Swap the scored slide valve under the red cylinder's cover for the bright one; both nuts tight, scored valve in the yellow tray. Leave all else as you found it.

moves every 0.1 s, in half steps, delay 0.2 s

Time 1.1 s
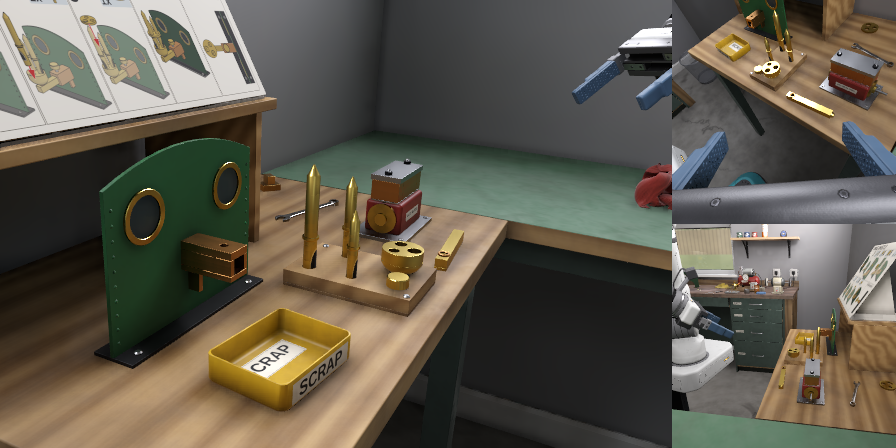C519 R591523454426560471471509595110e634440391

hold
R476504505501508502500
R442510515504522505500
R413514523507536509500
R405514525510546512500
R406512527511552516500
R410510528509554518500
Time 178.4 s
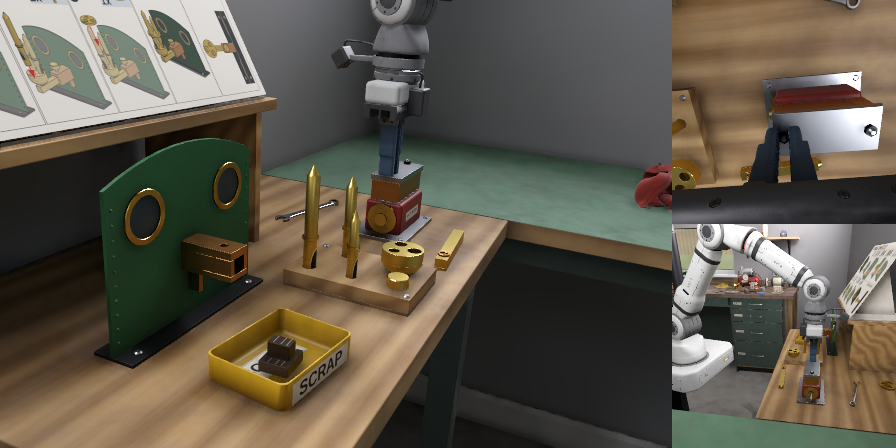C519 R523555465500600500546500589009e589456413

hold
R500500500500500500510
R500500500500500500507
hold
hold
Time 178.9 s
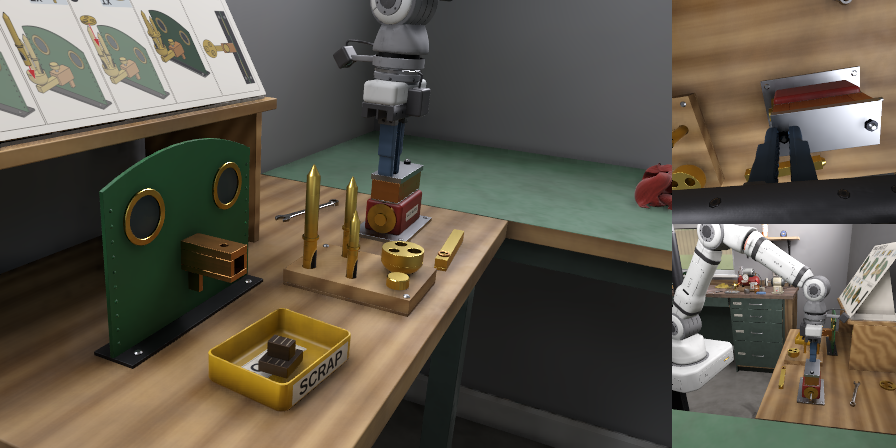C519 R523555465500600500548500588013e589456413

R502498499500474500500
R502498499500428500500
R500498500500390500500
R500500500500376500500
R500500500500374500500
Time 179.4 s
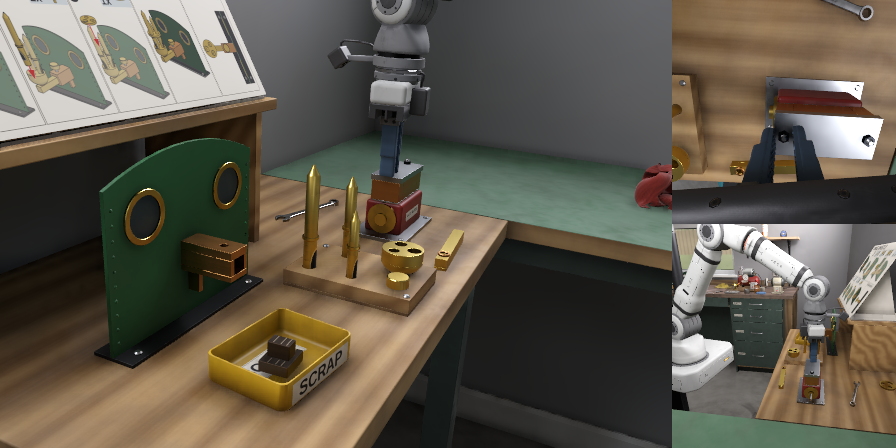C519 R523555465500600500519500598016e589456413

R500500500500374500500
R500500500500374500500
R500500500500374500500
R502500499500374500500
R500498500500374500500
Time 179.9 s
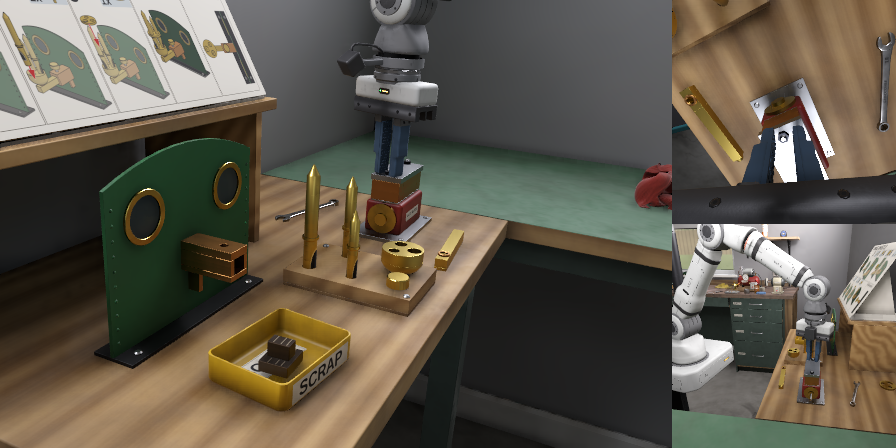C519 R523555465500600500422500562016e589456413

R500500500500374500500
R500500500500374500500
R500500500500374500500
R500498500500374500500
R500498500500374500500
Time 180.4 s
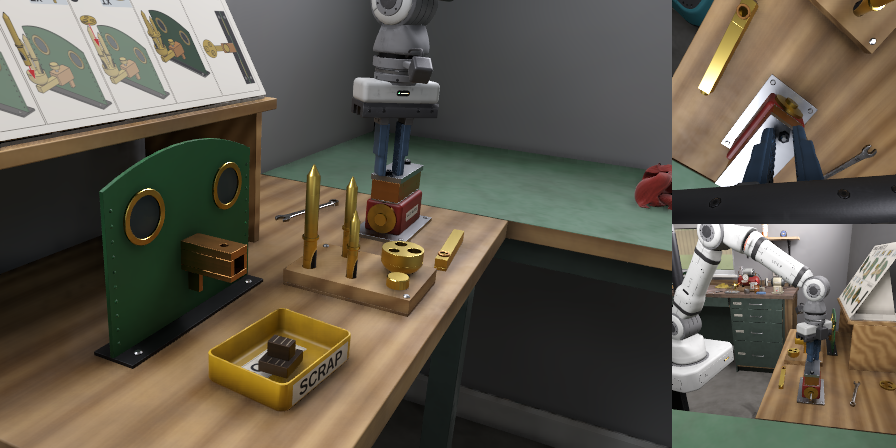C519 R523555465500600500409500459016e589456413

R500500500500374500500
R500500500500374500500
R500500500500374500500
R500500500500374500500
R502500499502374499500
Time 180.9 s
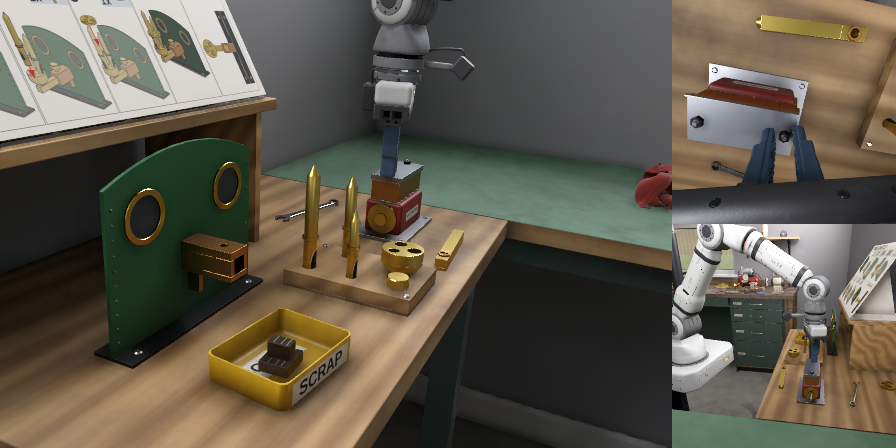C519 R523555465500600500494500400016e589456413

R502500499502374499500
R499498498500374500500
R500498500500376500500
R500500500500376500500
R500500500500400500500
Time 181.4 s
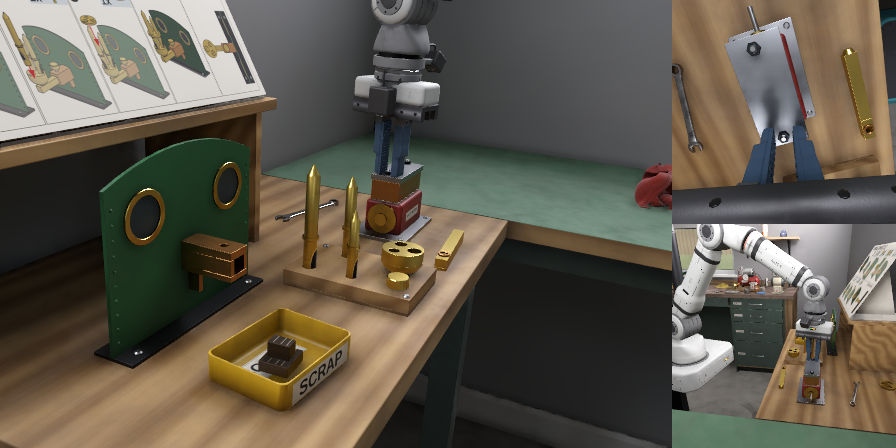C519 R523555465500600500586500449016e590456413

R500500500500446500500
hold
hold
R500498500500500500500
hold
